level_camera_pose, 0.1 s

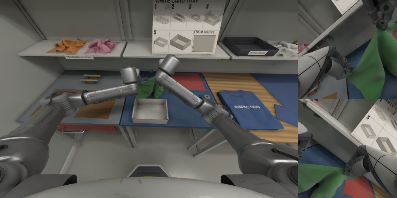R 82 413 576, 1 95 30, -1 -30 95, 0, tips 17 42 135, 18 56 136, 7 48 68, -11 47 60. L -81 473 559, 0 97 24, 0 24 -97, 0, tips 17 -42 135, 26 -53 135, 3 -51 136, -12 -51 131. Base. Head 0 50. Camera 629, 0 77 64, 100 0 0
R520603394501595530499470595000t500500500i500500500m500500500r500500500 L480618390500597524500524403000t500500500i500500500m500500500r500500500 B500500500 E500500

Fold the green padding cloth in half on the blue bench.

R520610398500593536499464593000t505536482i506466481m500499500r500499500 L479623393500596529500529404000t504465483i493520491m502509494
